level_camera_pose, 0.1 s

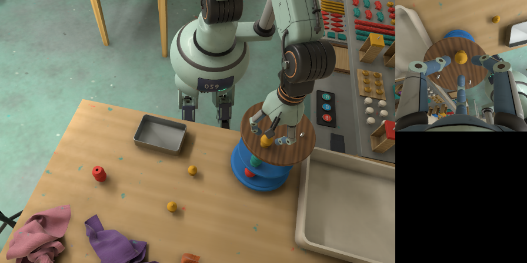R 230 639 400, 0 100 0, -50 0 87, 46, tips 0 -31 146, 27 16 147, -27 16 147. Base. Camera 962, 5 85 52, 100 -6 0
R557660350500600500450500587046t500500500i500500500m500500500 B500500500

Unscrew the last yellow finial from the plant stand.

R557661350501600500451500587046
